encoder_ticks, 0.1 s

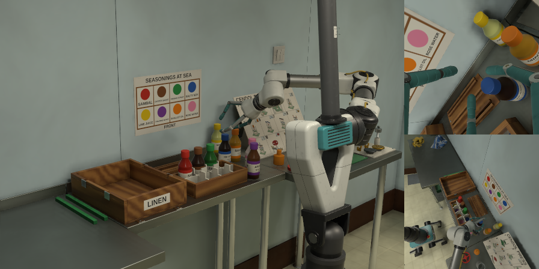R joints 118 62 -101 116 -124 57 59, 697 -200 1005, 81 11 -57, -56 -8 -82, 54, tips 0 -33 199, 29 17 199, -29 17 200. Torso joints 247. Base. Camera -880 1228 1555, 74 -61 -27, -64 -77 1
3395,2749,895,3373,640,2692,2723,54,0,-33,199,29,17,199,-29,17,200,247,0,0,2048

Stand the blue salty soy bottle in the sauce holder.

3375,2751,890,3376,616,2679,2734,55,0,-33,199,29,17,199,-30,17,200,247,0,0,2048
